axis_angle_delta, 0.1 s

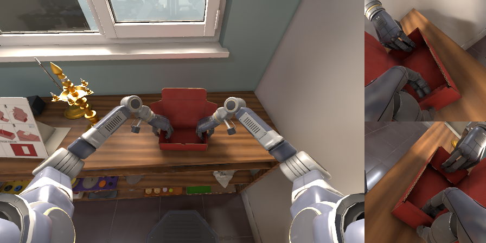R 501 -115 36, 1 -6 -100, 1 100 -6, 3, tips 14 33 123, 25 52 125, 5 52 124, -10 43 56, -22 41 52. L 503 101 46, 0 3 -100, -3 100 3, 23, tips 16 -28 123, 23 -65 124, 6 -67 123, -10 -40 63, -21 -39 57. Base. Head 0 50. Camera 110 1 631, 64 0 -77, 0 -100 0

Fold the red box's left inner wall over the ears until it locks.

right position: -0.1 0.1 -0.4; rotation: -0.44 0.30 0.85 0.5; gripper: 0.0; thumb: 0.4 3.7 -1.9; index: -0.6 -1.7 -0.9; middle: -0.1 -1.5 -0.9; ring: 0.0 0.0 0.0; little: 0.0 0.0 0.0
left position: 0.0 -0.1 -0.2; rotation: 0.52 0.60 -0.61 0.1; gripper: 0.5; thumb: 0.1 -1.7 -0.4; index: 0.0 0.8 -0.1; middle: 0.0 0.6 -0.1; ring: 0.0 0.0 -0.3; little: 0.0 0.0 -0.2
base: 0.0 0.0 0.0
